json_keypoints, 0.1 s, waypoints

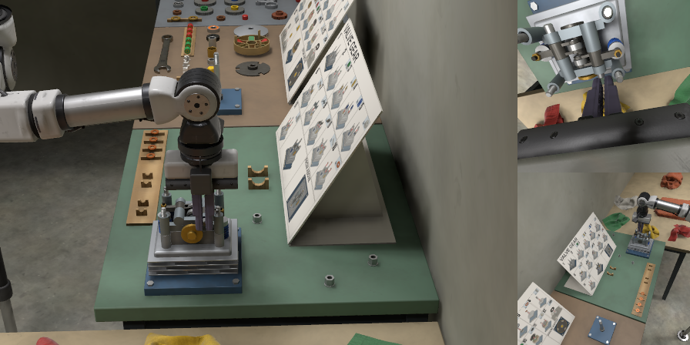R 673 -391 119, -1 -1 -100, 100 0 -1, 5. Base. Camera 749 -1532 890, 1 86 -51, 100 -2 -1
{"arm": {"points": [673.4, -389.7, 239.5, 660.5, -391.0, 119.5, 685.1, -390.9, 119.4]}, "base": [0.0, 0.0, 0.000]}

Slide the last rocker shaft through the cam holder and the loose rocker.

{"arm": {"points": [672.5, -396.3, 239.6, 659.1, -396.5, 119.6, 686.4, -396.4, 119.6]}, "base": [-0.1, 0.4, 0.000]}
